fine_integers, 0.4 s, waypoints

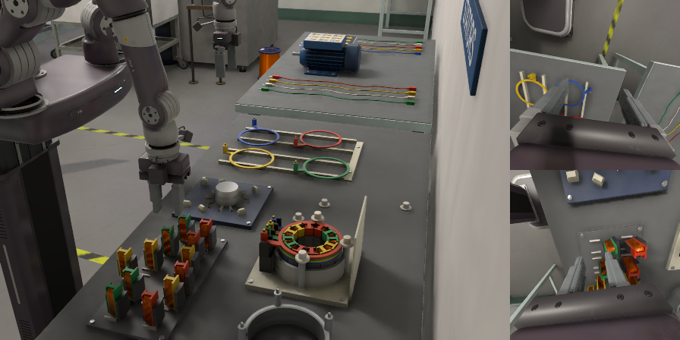R 410 -197 87, 0 0 -100, 100 7 0, 38. L 297 475 189, 0 0 -100, 0 100 0, 94. Base. Camera 893 -1087 687, -27 85 -46, 95 30 -1
40990,-19690,8739,-21342,-22985,14,3752,29730,47516,18902,-1,-31401,-5,9400,0,0,0

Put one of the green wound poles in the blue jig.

44177,-19089,8808,-21013,-23347,13,3752,29730,47518,18898,0,-31404,-10,9400,19,22,0
